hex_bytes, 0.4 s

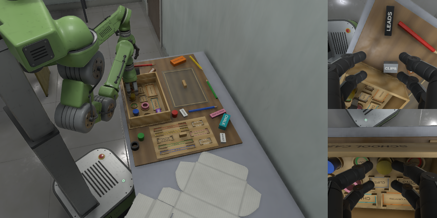R -167 892 924, 4 100 -6, -25 7 97, 28, tips 19 -22 146, 18 22 147, -18 22 146, -18 -22 146. L -199 828 1127, 0 100 0, 75 0 66, 51, tips 19 33 146, 18 -34 146, -18 -34 147, -18 34 147. Base. Camera 964, 0 74 67, 100 0 0

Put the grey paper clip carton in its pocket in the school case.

4FE5CC6B67CF7F76B4C6E80080080080080080080080080080080080060092694180080080097D800800800800800800800800800800800800800800800
